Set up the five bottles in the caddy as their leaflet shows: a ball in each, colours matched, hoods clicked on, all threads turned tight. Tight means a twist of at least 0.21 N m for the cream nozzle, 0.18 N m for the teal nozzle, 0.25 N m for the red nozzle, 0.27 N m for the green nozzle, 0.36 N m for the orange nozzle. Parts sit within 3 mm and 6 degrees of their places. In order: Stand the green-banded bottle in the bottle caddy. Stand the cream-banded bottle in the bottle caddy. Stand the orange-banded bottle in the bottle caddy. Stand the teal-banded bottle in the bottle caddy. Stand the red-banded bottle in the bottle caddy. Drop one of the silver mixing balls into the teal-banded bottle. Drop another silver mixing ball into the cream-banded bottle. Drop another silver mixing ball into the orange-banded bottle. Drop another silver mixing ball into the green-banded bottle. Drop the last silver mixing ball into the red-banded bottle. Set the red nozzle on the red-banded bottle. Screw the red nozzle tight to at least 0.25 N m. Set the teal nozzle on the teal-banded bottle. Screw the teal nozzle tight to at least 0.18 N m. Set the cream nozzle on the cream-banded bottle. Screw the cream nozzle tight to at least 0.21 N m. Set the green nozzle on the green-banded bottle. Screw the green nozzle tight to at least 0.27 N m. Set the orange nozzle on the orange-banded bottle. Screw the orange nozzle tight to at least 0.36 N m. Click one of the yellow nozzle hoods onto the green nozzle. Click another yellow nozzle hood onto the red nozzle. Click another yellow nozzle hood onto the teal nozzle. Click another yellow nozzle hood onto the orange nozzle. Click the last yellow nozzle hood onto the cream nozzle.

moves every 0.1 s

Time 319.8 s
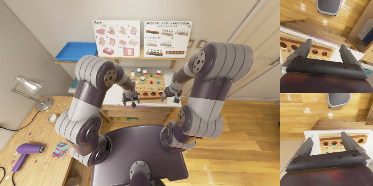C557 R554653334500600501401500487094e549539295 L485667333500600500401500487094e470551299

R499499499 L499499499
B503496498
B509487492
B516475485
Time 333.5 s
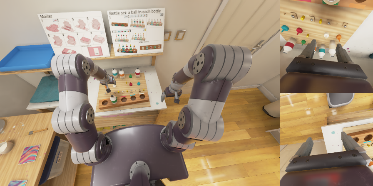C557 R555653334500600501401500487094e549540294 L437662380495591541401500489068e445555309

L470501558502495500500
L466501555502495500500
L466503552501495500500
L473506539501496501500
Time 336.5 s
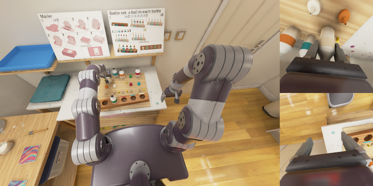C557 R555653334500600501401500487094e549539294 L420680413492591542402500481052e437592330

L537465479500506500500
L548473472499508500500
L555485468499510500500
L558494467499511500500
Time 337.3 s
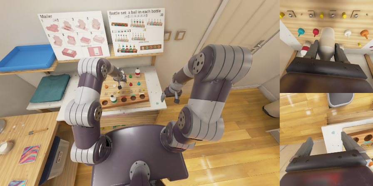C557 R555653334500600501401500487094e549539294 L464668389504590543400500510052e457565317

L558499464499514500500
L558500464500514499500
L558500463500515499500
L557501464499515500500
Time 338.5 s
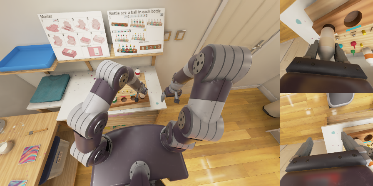C557 R555653334500600501401500487094e549540295 L508670362520591537411500546052e478561306

hold
L498504499
L497510499
Re500500501 L498517499e500516502
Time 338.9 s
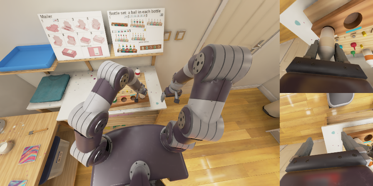C557 R555653335500600501401500487094e548539295 L507674362519591537411500546052e478562307

L499521500
L499520499
L499516498
L499509498
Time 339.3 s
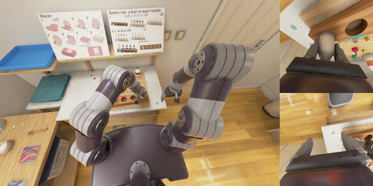C557 R554652334500600501401500487094e548539295 L507681362520591537411500547052e479569309

hold
hold
Le495508491
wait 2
L499500499500500500516
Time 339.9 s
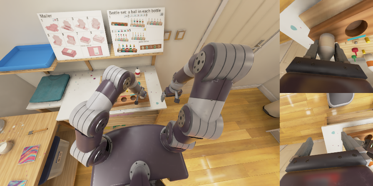C557 R555652334500600501401500487094e548539295 L507682362520591537411500546052e479569309

hold
hold
hold
L499497499
L498488497
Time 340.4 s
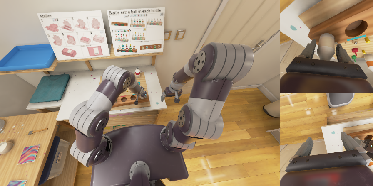C557 R555652334500600501401500487094e548539295 L507681362520591537411500546068e479569309

Re500500501 L496476494e491485484
L492460492500499500500e485474476
L488449495501498499500e481467473
L484453507502496499500e482474482
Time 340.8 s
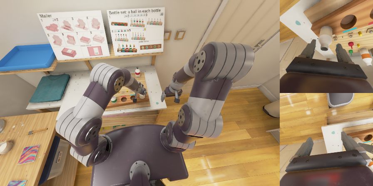C557 R554652334500600501401500487094e548538295 L504666360520590539411500545068e474558300

L481466522503494499500e485486494
L476484540504491498500e488501511
L471499551505490498500e489514523
L465505553507489498500e488518525
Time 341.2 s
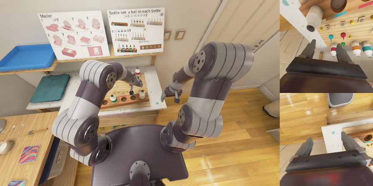C557 R554652335500600501401500487094e549538295 L494658376517587546406500534068e468558304

Re500501500 L459504550508488498500e485519523
L455502547508488498500
L452501545508489498500
L451501544508489499500
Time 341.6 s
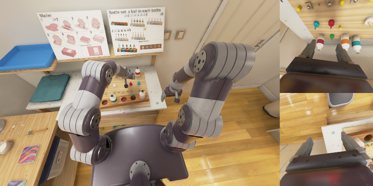C557 R555652334500600501401500487094e549538295 L477659397511582557402501518068e461566313

L450502543507489500500
L452503542505490500500
L456504539504492500500
L468506529503494500500
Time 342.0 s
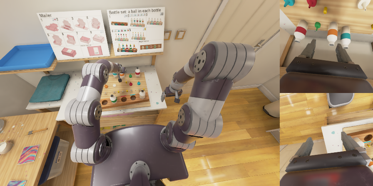C557 R555652334500600501401500487094e549538294 L457661415503578563400500504068e453576322

L480506517
L491503507
L497500501501499500500
hold
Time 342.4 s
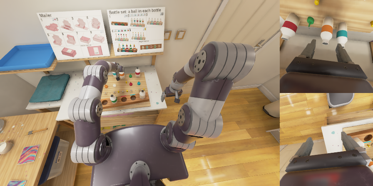C557 R555652334500600501401500487094e549538294 L452663420501577564400500501068e451580325

hold
hold
L500499499500500500493
hold
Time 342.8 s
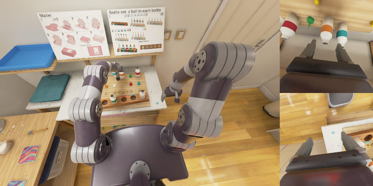C557 R555652334500600501401500487094e549538294 L452663420501577564400500501060e451580325

hold
hold
L499500500
L500508504
L501517508
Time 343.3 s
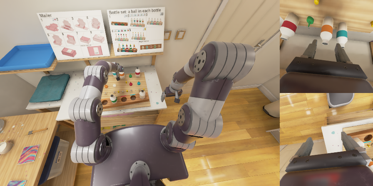C557 R555652334500600501401500487094e549538295 L452664421501577564400500501061e451582326

L501528513
L501534517
L501533516
L501526513
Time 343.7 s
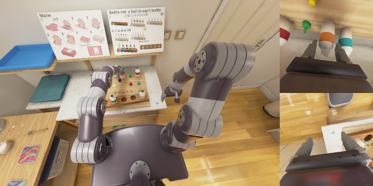C557 R555652334500600501401500487094e549538294 L452678428501577564400500501061e452598331

L500516508
L500507503
L500502501
hold
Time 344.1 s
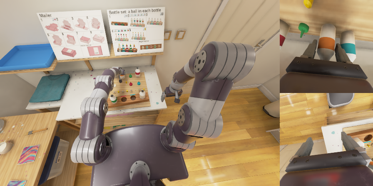C557 R555652334500600501401500487094e549538294 L452683431501577564400500501061e452605333

hold
hold
L500499498501500500479
hold
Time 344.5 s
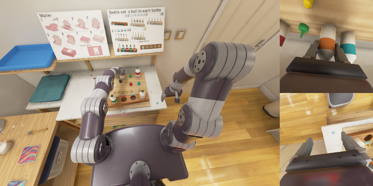C557 R555652334500600501401500487094e549538294 L453683431501576565400500501052e452605333

hold
hold
L499493497
L497483491
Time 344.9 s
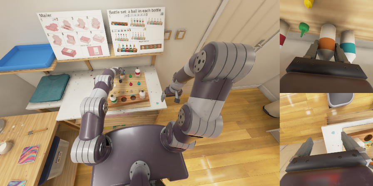C557 R555652334500600501401500487094e549538294 L452681430501576565400500501052e452604332

L494476477499499501500
L490475458499498500500
L487479445499497500500
Re501500501 L485485439499497500500e494450476
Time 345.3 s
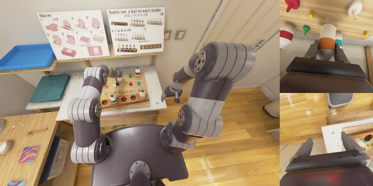C557 R555652334500600501401500487094e549538294 L448672411499576565400500498052e450583325

L484489438499497500500e493458476
Re500499502 L482492438499496500500e492464474
L481494438499495500500
L480493437499494500500
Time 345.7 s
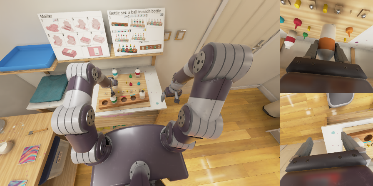C557 R555653334500600501401500487094e549539295 L441669384495576565400500492052e447567313

L477492437499493500500
L474492439499492500500
L471494441499491500500
L469497444499489500500
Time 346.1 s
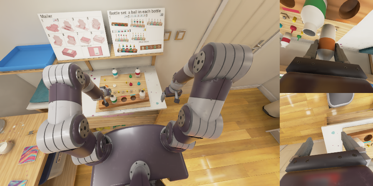C557 R555653335500600501401500487094e549539295 L430666359488576564402501480052e442558300

L472503453499489501500
L482510469499492501500
L491512484
L496507494500498500500
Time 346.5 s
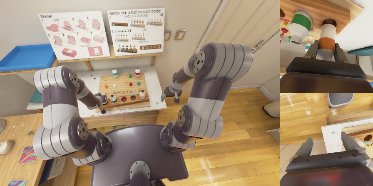C557 R555653335500600501401500487094e549539295 L423670347481577561404500471052e439558297

hold
hold
hold
hold
hold
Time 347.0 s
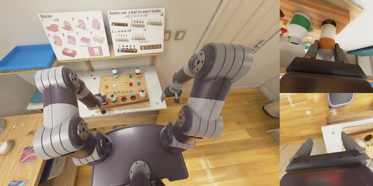C557 R555653335500600501401500487094e549539295 L423670347481576562404500471052e438558297

L500508499
L500518499499500500500
L500523499
L501523499
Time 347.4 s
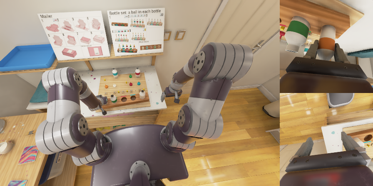C557 R555653335500600501401500487094e549539295 L423677347481577561404500471052e437564301

L501517498
L500509498
L500503499
hold
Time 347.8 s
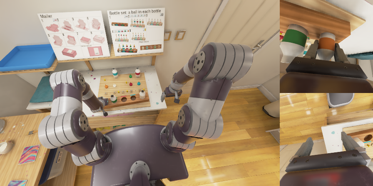C557 R555653334500600501401500487094e549539295 L423682347481577561404500471052e436569305

hold
hold
L500500499500500500516
hold
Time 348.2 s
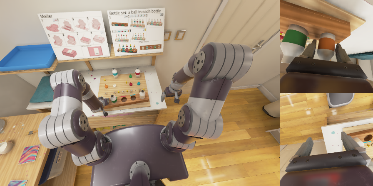C557 R555653335500600501401500487094e549539295 L423682347481577561404500470068e436569305

L500499499
hold
L501492496
L503482491
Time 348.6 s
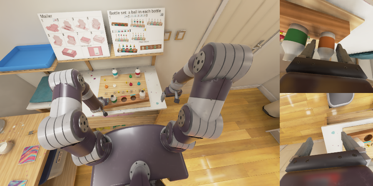C557 R555653334500600501401500487094e549539295 L423680346481577561404500470068e437568304

L505467491501501500500
L508451495501502500500
L508452511501503500500
L506467537503504501500
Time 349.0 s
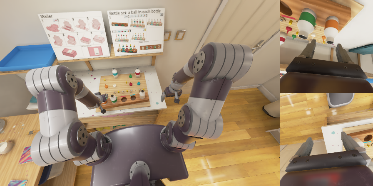C557 R555653335500600501401500487094e549539296 L426662349483576563404500474068e441553293

L504483558504505501500
L502496566505505501500
L502501568506505501500
L505502567506505501500
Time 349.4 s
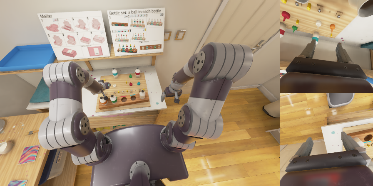C557 R555653334500600501401500487094e549539295 L427660377486571569402500481068e442558302

L509501566506505501500
L512500565506505501500
L514500564506505501500
L516502563504504500500
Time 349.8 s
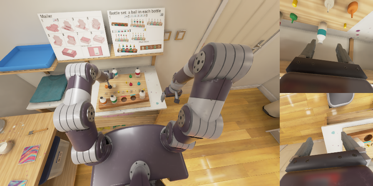C557 R555653334500600501401500487094e549539295 L432661407490566575401500487068e443570316

L514503552503504500500
L509505536
L504504519
L501501506
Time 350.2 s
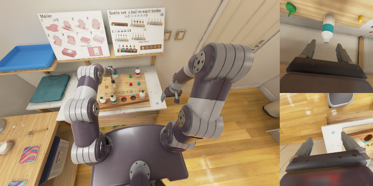C557 R555653334500600501401500487094e549539294 L436664420492565576400500490068e445580324

hold
hold
L500499499
hold
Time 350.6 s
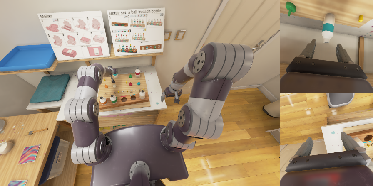C557 R555653334500600501401500487094e549539295 L436664421492564576400500490068e445581324

hold
hold
L499508505
L498518512
L497528518
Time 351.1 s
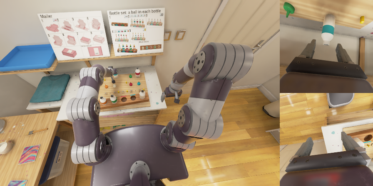C557 R555653334500600501401500487094e549539295 L435668424492564576400500490068e445586327

L497534523
L497532521
L498526517
L499516510501501500500
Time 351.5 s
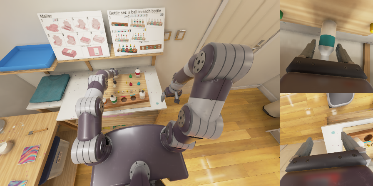C557 R555653334500600501401500487094e549539294 L434682433493565576400500490068e444604332

L500508505
Le499506503
Re500501501 L500500499e499500503
hold
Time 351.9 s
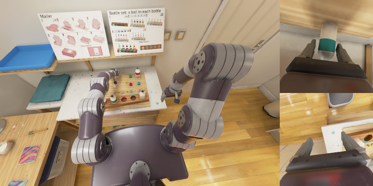C557 R555653334500600501401500487094e549539295 L434684434493564576400499491068e444608333

hold
L500499499500500500472
hold
hold
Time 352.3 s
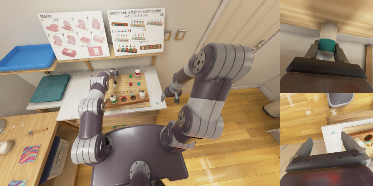C557 R555653334500600501401500487094e549539295 L434684434493564576400499491051e444608333

hold
L501498497
L506493491500501500500
L512488482500502500500
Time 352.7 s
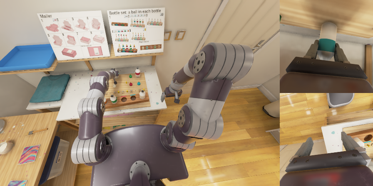C557 R555653334500600501401500487094e549539294 L435683433493564576400499492051e445605332

L522484469500503500500
L532484457500505500500
L537485451500506500500
L539487449499507500500
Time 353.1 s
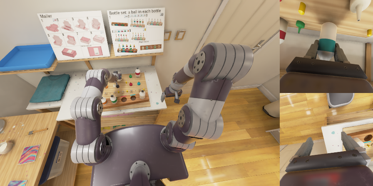C557 R555653334500600501401500487094e549539295 L448677416498563577400499498051e450587326

L538489449499508500500
L538490449499508500500
L537490448500509500500
L537490447500509500500
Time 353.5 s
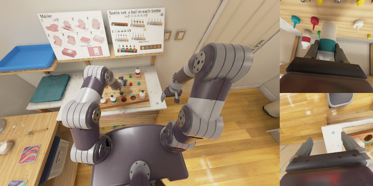C557 R555653334500600501401500487094e549539295 L464672394506564577400499510051e457574317

L537492447500510499500
L536493446499511499500
L535494446499511500500
L532496450500511500500
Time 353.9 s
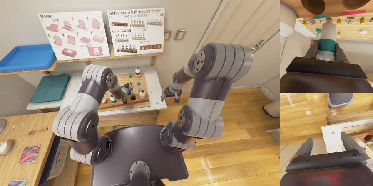C557 R555653334500600501401500487094e549539295 L480669371518564575403499524051e464566307

L524500463500509500500
L515503476500506500500
L507502488
hold
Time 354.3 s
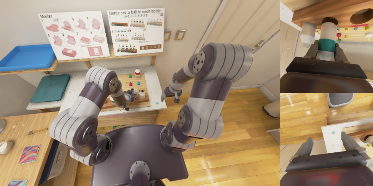C557 R555653335500600501401500487094e549539295 L487669360524564573405499532051e468565304

hold
hold
hold
L499504499500500499500
L499510500
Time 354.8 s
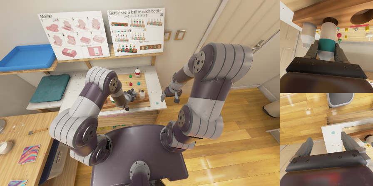C557 R555653335500600501401500487094e549539295 L487670360525564573405499533051e468566304

L499517500
L499522499
L499522498
L500517499
